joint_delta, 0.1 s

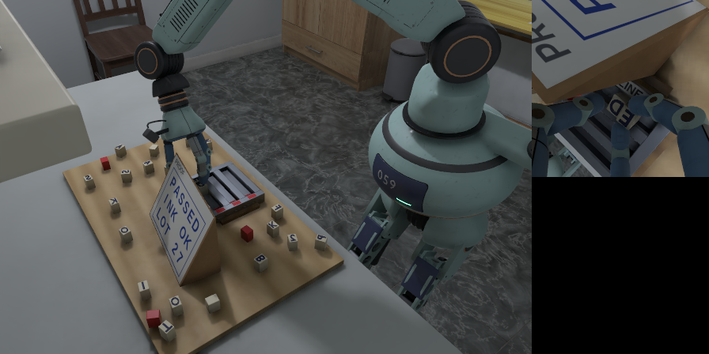R joints 38 47 87 32 63 34, 432 -231 863, 2 49 -87, -4 -87 -49, 25, tips 0 -25 146, 16 8 147, -16 9 147. Torso joints 281. Base. Camera 723 435 1429, -45 -64 -62, -82 58 0

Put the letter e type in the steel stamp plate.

R500505499501497498485t500500500i493500498m507499498 B500500500
